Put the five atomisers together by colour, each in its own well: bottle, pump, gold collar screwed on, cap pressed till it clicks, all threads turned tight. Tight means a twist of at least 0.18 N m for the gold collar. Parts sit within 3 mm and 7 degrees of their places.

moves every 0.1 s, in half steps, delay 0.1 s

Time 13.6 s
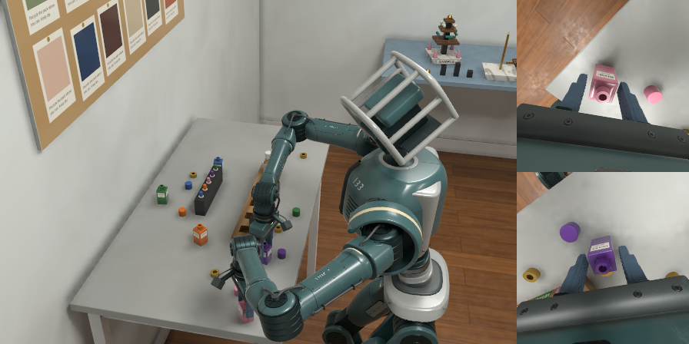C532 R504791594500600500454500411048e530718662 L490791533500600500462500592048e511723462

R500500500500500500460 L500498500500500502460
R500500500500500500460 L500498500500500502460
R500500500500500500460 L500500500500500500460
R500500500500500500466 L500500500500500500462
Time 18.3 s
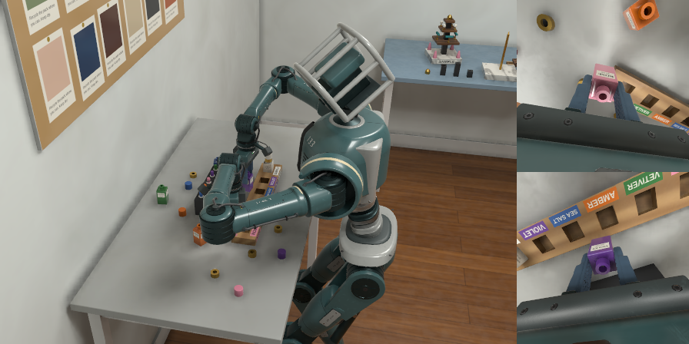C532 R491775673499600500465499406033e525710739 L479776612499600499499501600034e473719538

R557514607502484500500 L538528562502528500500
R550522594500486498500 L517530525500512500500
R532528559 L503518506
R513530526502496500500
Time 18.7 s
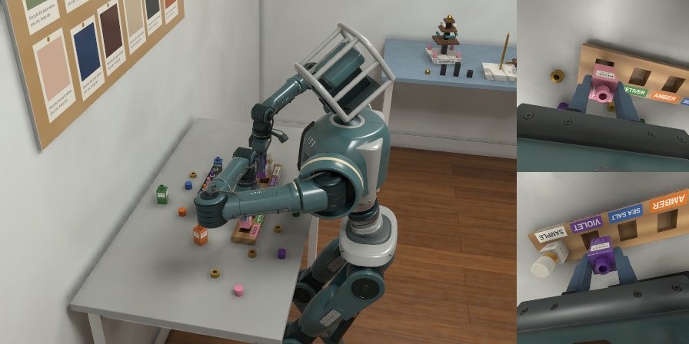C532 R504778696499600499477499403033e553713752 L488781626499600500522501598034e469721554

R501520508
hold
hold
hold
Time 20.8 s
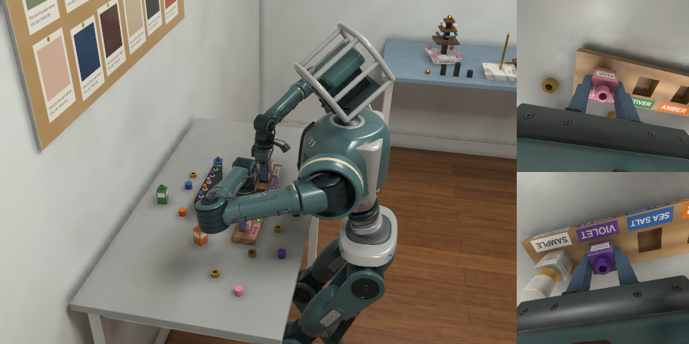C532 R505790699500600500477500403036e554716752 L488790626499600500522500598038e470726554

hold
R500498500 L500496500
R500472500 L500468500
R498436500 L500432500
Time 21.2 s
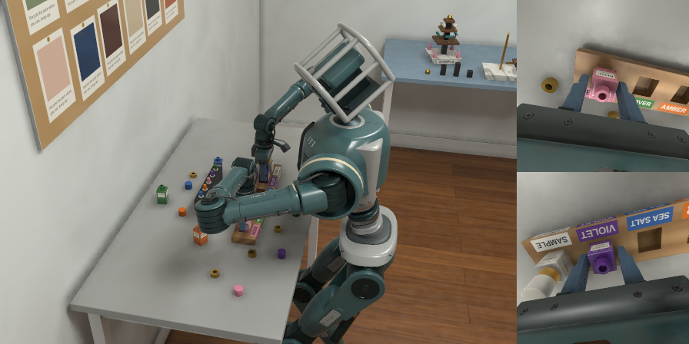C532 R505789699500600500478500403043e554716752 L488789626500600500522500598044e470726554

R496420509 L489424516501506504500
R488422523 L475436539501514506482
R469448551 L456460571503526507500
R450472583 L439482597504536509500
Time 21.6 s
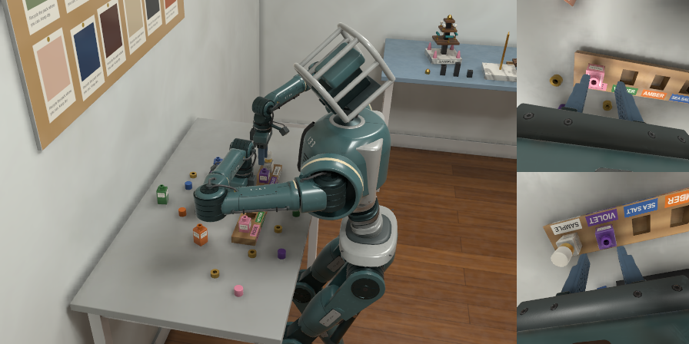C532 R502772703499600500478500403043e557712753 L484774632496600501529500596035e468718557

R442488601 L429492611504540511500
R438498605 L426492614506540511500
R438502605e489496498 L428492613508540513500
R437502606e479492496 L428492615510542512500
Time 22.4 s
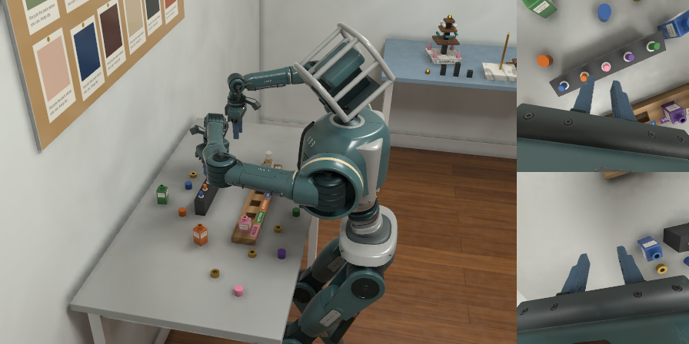C532 R478770746500600499477499403043e554711752 L455772679487598516577500564026e474717594

R491502516 L492522512
hold
L500502500500500500500
R500500500
L500502498
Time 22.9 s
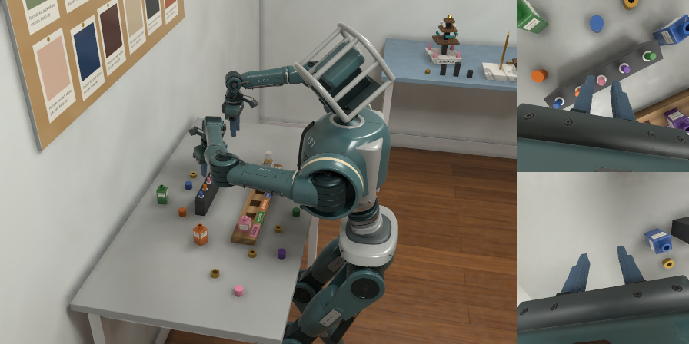C532 R477771749500600500478500403043e551711752 L454776682486597518579500561026e476719598

L500520500
L500542500
L500538498
L500520498500500500474
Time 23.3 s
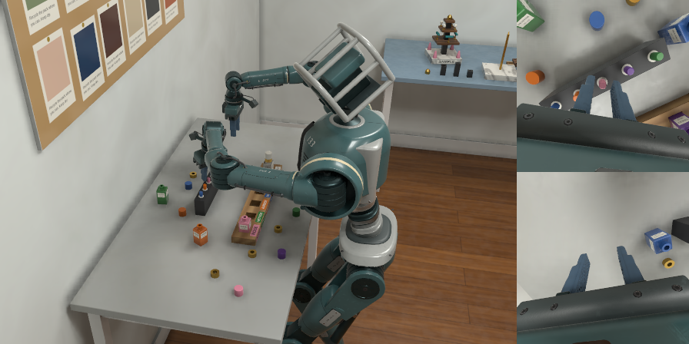C532 R476770749500600500477500403043e551711752 L454782682486597518579500561026e476721599

L500506500
hold
hold
hold
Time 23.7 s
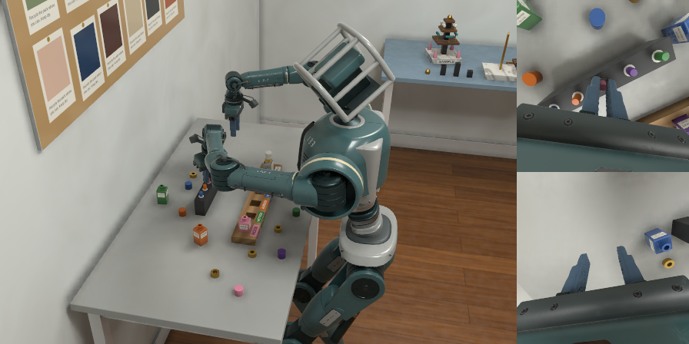C532 R476770749500600500478500403043e551711752 L454783682486597518579500561011e476723598

hold
R500500498 L500498500
R495500485 L500484500
R487500464500500500483 L500464500
R477500431 L500432498
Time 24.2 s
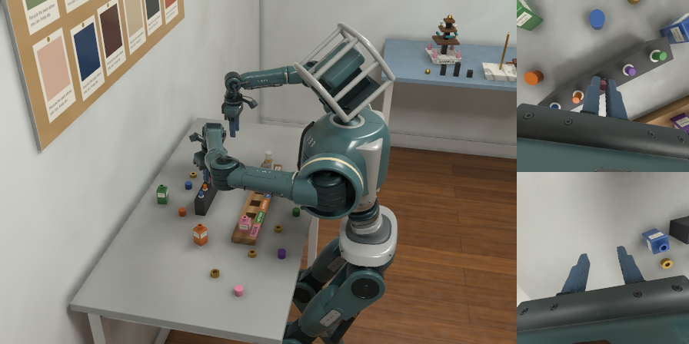C532 R476770746500600500477500403042e551711751 L454781682486597518579500561011e476722598

R467500400 L503404495
R462498385e438488475 L522410467
R462498383 L544442431
R461498379 L557468406
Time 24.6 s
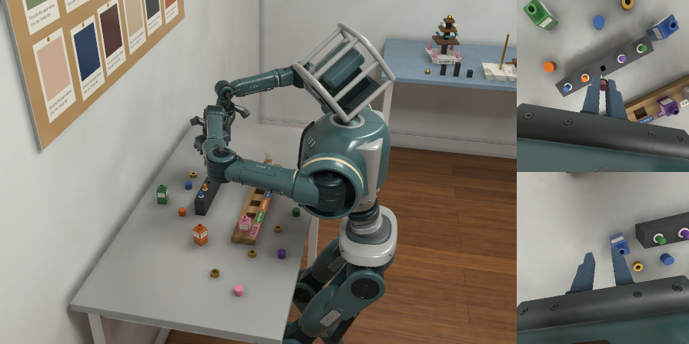C532 R468770725500600500477500403026e541709748 L457763677486597518579500561011e474713594

R461500379 L564486396
R464508387 L565496394
R466518396 L566496396
R476526427e454506462 L568496396
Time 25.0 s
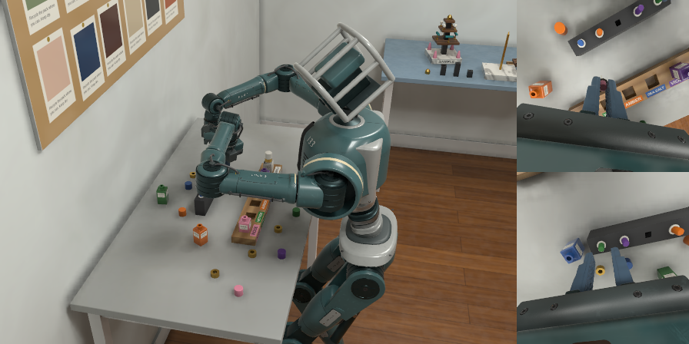C532 R459771700500600500477500403026e525709739 L470759654485597519579500561011e469710573

R489530465e478504480 L568496396
R496520491e493504493 L565504400
L558516410
L539526438
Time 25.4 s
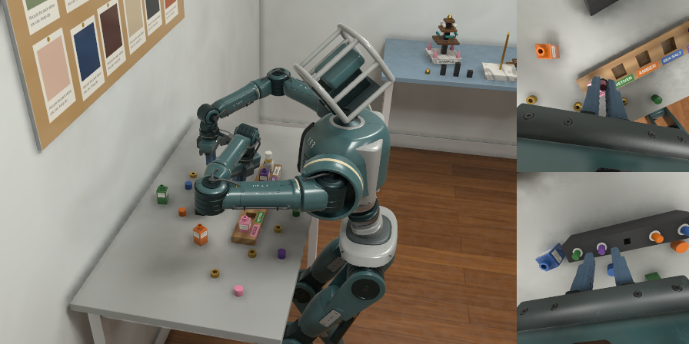C532 R457776692500600500477500403026e518710733 L484759632485597519579500561011e469709553

R500500502 L519530472
L506522491
hold
hold
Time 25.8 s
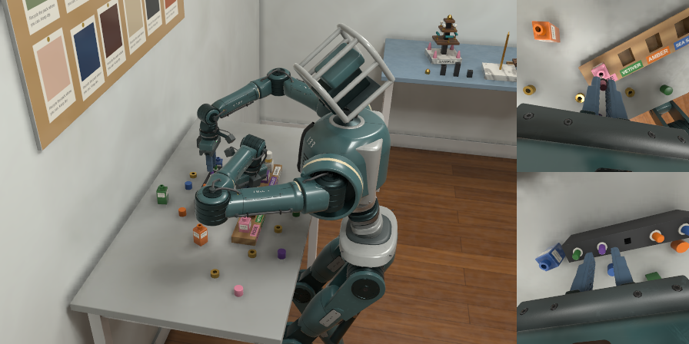C532 R457776692500600500477500403026e518710734 L488764626486597518579500561011e471712545

R502522502 L500514500
R502542502 L498528502
R500536502 L498540502
R500516500 L500546500
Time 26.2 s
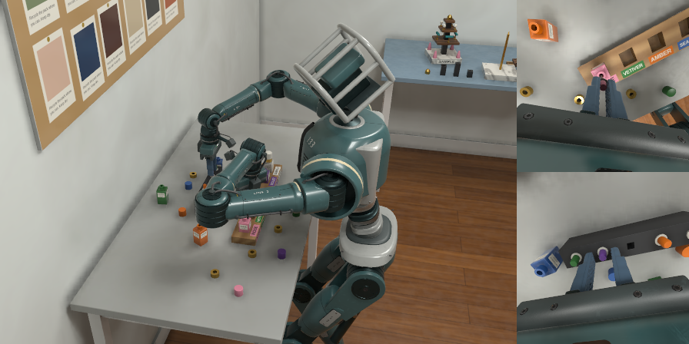C532 R457782693500600500477500403026e518712734 L487768626486597518579500561011e471714545

R500504500 L502550500
L500546500
L500534500
L500522500
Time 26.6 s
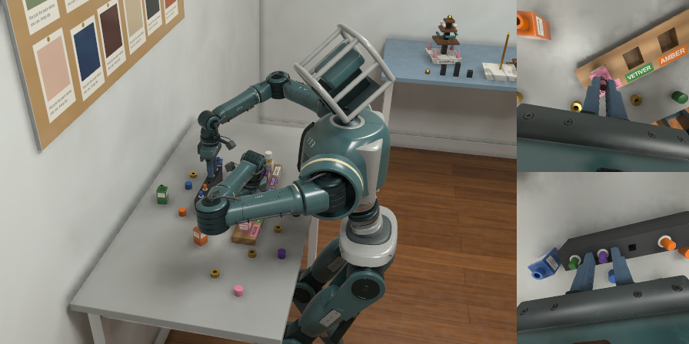C532 R457783693500600500477500403026e518713733 L487778626486597518579500561011e471720546

L500510500
hold
hold
R500500500500500500474 L500502500500500498512
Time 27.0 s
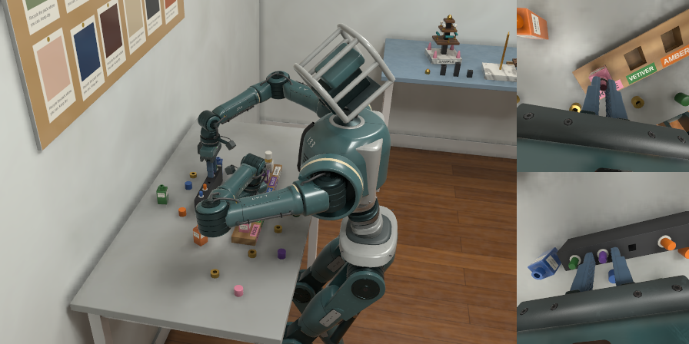C532 R457783693500600500477500403026e518713733 L487780626486597518579500561011e471722546

hold
hold
hold
hold
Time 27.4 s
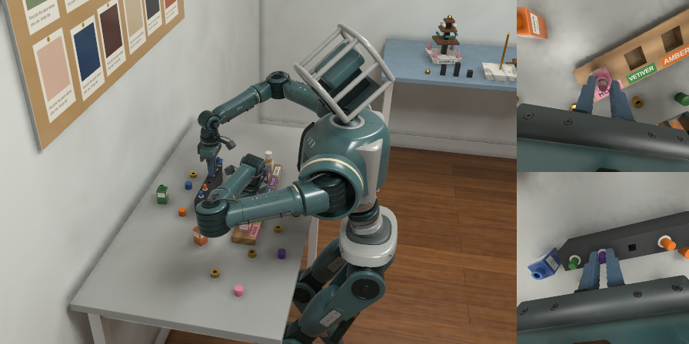C532 R457783693500600500478500403011e518713733 L487780626487597518579500561023e471722545

hold
R500490500 L500486500500500500525
R500474500 L500464500
R500446500 L478452494498496498500
R500414500 L440456483491490494500
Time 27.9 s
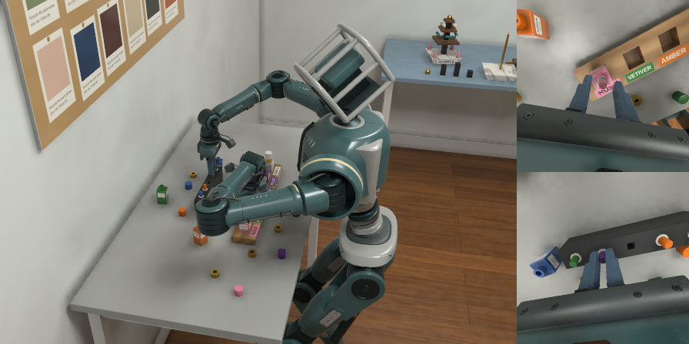C532 R457780693500600500478500403010e518712734 L487777626487597518579500561038e471720545

R523408504 L408476475488486490500
R561426509 L389500472485484487500
R592454515500500498500 L387518471485484487500
R609476518e577488551 L391532472485484487500
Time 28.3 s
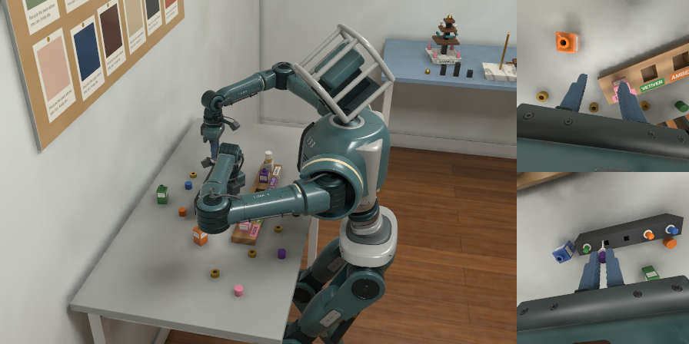C532 R463762693499600500478500403010e524705738 L469771622493599508573500568048e471716542

R615488517e585494549 L419538479490488490500
R615492517 L457538490495494495500
R611500518 L485528497
R605512517 L498512498498500502500
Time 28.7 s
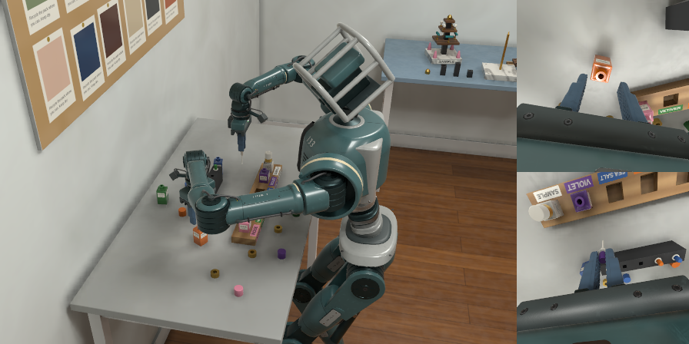C532 R488758697499600500478500403010e542704748 L452778617501600501567499575048e471718545

R578522512
R540526505
R512522500
R504512499
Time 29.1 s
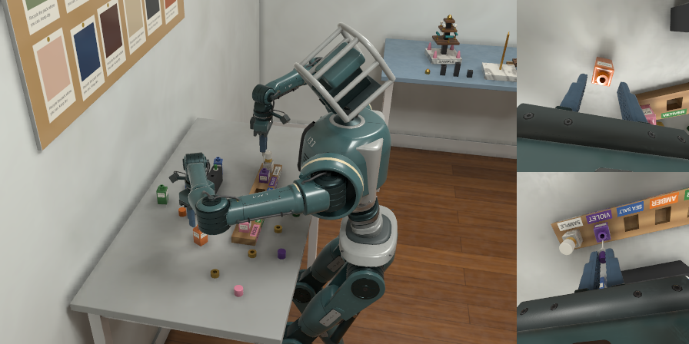C532 R504762699500600500478500403010e556708753 L452780617500600500567500575048e471719545

hold
hold
hold
R500514500 L500522500500498500500
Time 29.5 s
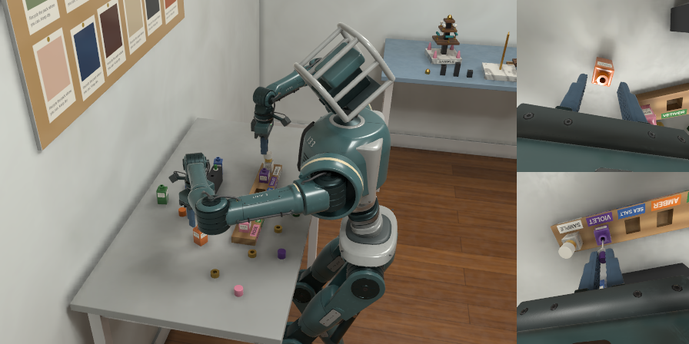C532 R505764699500600500478500403010e557708753 L451780617500600500567500575048e471719545

R500528500 L500542500500496500500
R500540500 L500550500
R500546500 L502546500
R500550500 L500530500
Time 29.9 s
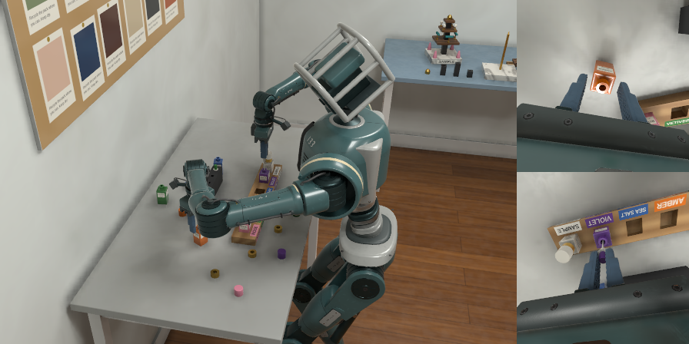C532 R505769699501600500477500403010e556710753 L451787617500600500565500576048e471723545

R500548500e496510501 L500514500
R500536500e496504499 L500504500
R500524500
hold
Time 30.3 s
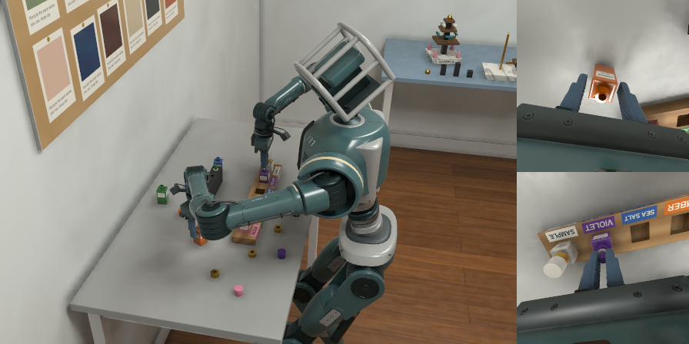C532 R505779699500600500478500403010e555712753 L451791617500600500565500576048e471724546

hold
hold
R502502500500500500511 L500500500500500500460
L500500500500500500460
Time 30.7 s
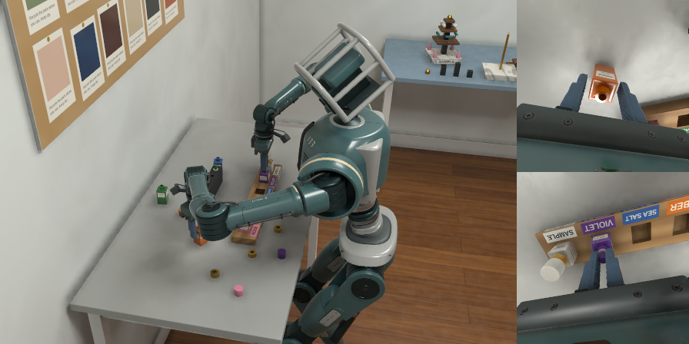C532 R504780699500600500478500403010e555713753 L452791617500600500565500576047e471725545

L500500500500500500460
L500500500500500500466
R500496500500500500526 L500498500
R498476500 L502482502
